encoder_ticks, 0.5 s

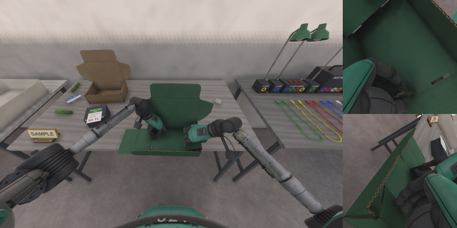R joints 12 35 -26 110 -119 68 112, 416 -107 856, 33 2 -94, -3 100 1, 49, tips 15 5 124, 19 72 126, 3 66 127, -13 59 122, -28 61 109. L joints 46 24 -52 75 60 -79 -55, 487 109 817, 2 32 -95, -2 95 32, 22, tips 20 -46 122, 23 -58 122, 3 -107 126, -12 -107 122, -28 -103 103. Torso joints 319. Base. Head 0 43. Camera 97 3 1377, 70 0 -72, 0 -100 0
2189,2447,1758,3305,697,2816,3324,49,15,5,124,19,72,126,3,66,127,-13,59,122,-28,61,109,2569,2323,1458,2904,2731,1148,1426,22,20,-46,122,23,-58,122,3,-107,126,-12,-107,122,-28,-103,103,319,0,0,2048,2048,2537

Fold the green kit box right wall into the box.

2194,2445,1756,3305,690,2823,3329,31,15,12,124,21,66,125,4,62,125,-13,60,122,-27,62,109,2572,2319,1460,2898,2733,1146,1423,6,22,-73,106,21,-42,115,4,-106,125,-12,-107,122,-28,-103,103,318,0,0,2047,2048,2537
